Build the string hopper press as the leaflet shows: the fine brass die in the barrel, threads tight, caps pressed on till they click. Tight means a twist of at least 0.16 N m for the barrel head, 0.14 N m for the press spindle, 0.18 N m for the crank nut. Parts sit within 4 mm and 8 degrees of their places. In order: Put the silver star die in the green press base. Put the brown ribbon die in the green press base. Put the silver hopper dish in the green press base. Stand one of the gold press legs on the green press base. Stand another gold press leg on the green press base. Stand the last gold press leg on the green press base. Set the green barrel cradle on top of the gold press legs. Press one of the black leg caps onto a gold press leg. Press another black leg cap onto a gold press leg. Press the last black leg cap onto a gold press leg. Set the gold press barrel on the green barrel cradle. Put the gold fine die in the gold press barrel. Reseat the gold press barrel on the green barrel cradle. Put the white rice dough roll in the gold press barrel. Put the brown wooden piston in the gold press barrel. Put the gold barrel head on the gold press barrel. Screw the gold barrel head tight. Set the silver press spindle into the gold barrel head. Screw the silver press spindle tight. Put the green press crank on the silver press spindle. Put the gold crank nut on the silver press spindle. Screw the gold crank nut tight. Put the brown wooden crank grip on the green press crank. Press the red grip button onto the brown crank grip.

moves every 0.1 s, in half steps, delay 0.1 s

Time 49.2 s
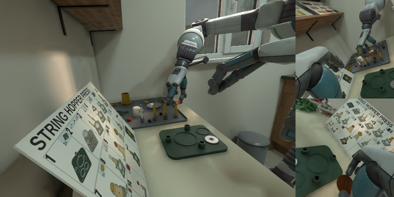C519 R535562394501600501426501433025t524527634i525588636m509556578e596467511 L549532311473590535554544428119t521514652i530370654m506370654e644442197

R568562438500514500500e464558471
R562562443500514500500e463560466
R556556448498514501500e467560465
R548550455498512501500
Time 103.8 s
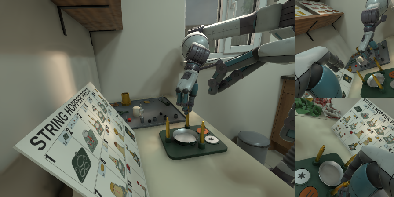C519 R539564381501600501427501431001t522541653i525570655m509556579e589476506 L549532311473590535554544428119t521514652i530370654m506370654e644442197

R499510498
R499510498502500499500
R500510500
R499510498502500499500
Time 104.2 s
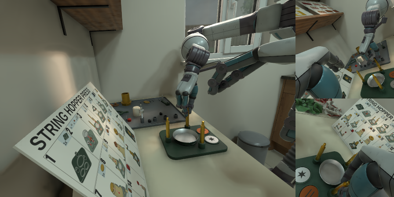C519 R539566381502600502427503431001t522541653i525570655m509556579e588477505 L549532311473590535554544428119t521514652i530370654m506370654e644442197

R499508498
R500504497
R500504500
R500500500
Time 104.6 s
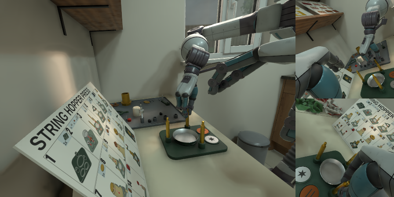C519 R539567381502600502427503431001t522541653i525570655m509556579e587477504 L549531311473590535554544428119t521514652i530370654m506370654e644442197

hold
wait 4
Rt501505499i500495499
R501500502t500501500i500499500
Rt500499500i500501500
